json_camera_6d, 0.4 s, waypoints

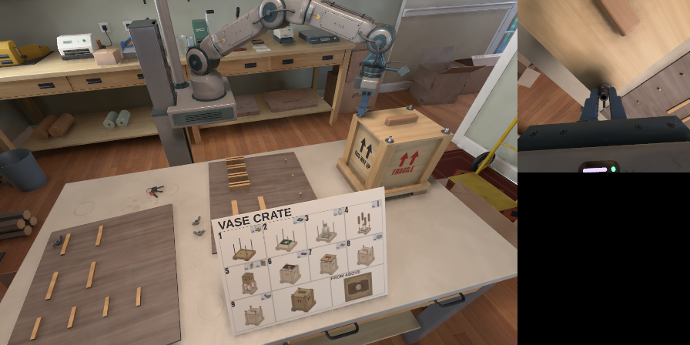R 367 -222 860, 2 76 65, -40 60 -69, 16. Base. Camera 687, -3 -76 -66
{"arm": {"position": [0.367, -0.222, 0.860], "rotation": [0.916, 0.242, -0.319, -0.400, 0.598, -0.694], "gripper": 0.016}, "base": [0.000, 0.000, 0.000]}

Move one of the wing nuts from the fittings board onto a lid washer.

{"arm": {"position": [0.367, -0.220, 0.862], "rotation": [0.917, 0.253, -0.309, -0.399, 0.601, -0.693], "gripper": 0.049}, "base": [0.000, 0.000, 0.000]}
